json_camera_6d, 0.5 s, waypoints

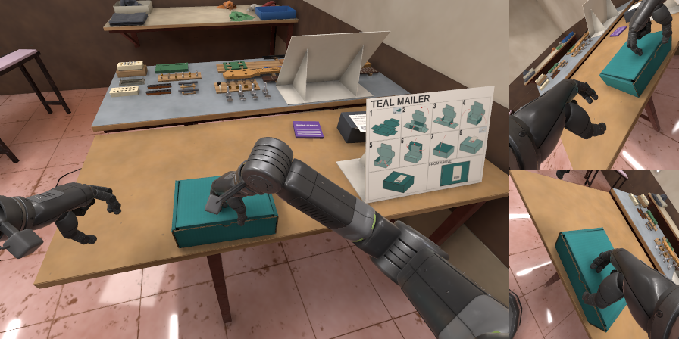R -55 102 574, 4 76 65, -71 -44 55, 52, tips 15 14 124, 24 81 125, 6 81 125, -10 39 64, -21 38 58. L -312 109 500, 12 60 79, -32 77 -55, 52, tips 16 -13 124, 24 -80 125, 6 -80 125, -10 -41 66, -21 -39 59. Base. Head -10 40. Camera 1357, 1 -72 -69
{"right": {"position": [-0.055, 0.102, 0.574], "rotation": [-0.705, 0.485, -0.517, -0.708, -0.440, 0.552], "gripper": 0.052, "thumb": [0.015, 0.014, 0.124], "index": [0.024, 0.081, 0.125], "middle": [0.006, 0.081, 0.125], "ring": [-0.010, 0.039, 0.064], "little": [-0.021, 0.038, 0.058]}, "left": {"position": [-0.312, 0.109, 0.500], "rotation": [0.939, 0.191, -0.285, -0.323, 0.773, -0.546], "gripper": 0.052, "thumb": [0.016, -0.013, 0.124], "index": [0.024, -0.080, 0.125], "middle": [0.006, -0.080, 0.125], "ring": [-0.010, -0.041, 0.066], "little": [-0.021, -0.039, 0.059]}, "base": [0.000, 0.000, 0.000], "head": [-0.170, 0.696]}

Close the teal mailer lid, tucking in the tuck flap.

{"right": {"position": [-0.052, 0.109, 0.579], "rotation": [-0.705, 0.487, -0.515, -0.703, -0.381, 0.601], "gripper": 0.052, "thumb": [0.015, 0.013, 0.125], "index": [0.023, 0.080, 0.125], "middle": [0.006, 0.081, 0.125], "ring": [-0.010, 0.040, 0.066], "little": [-0.020, 0.039, 0.059]}, "left": {"position": [-0.330, 0.122, 0.480], "rotation": [0.965, 0.191, -0.179, -0.261, 0.660, -0.704], "gripper": 0.052, "thumb": [0.015, -0.013, 0.124], "index": [0.024, -0.081, 0.125], "middle": [0.006, -0.080, 0.125], "ring": [-0.010, -0.041, 0.066], "little": [-0.021, -0.039, 0.059]}, "base": [0.000, 0.000, 0.000], "head": [-0.170, 0.696]}
